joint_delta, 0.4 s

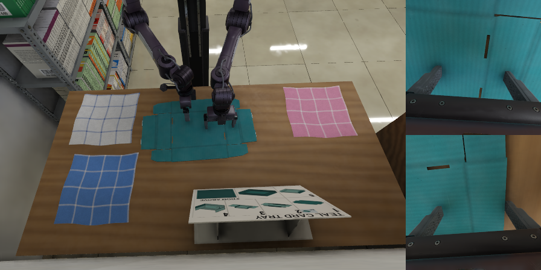R joints -3 5 -29 92 -24 -85 -38, 369 -50 25, 2 -1 -100, -100 -1 -2, 110. L joints 7 -5 -19 75 23 -83 -2, 465 95 15, 1 0 -100, -1 100 0, 110. Torso joints 876. Base. Camera 964 12 871, -47 0 -88, 5 100 -2

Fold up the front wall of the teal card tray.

R502492509511497488497500 L499496507482491512494500 B500500500
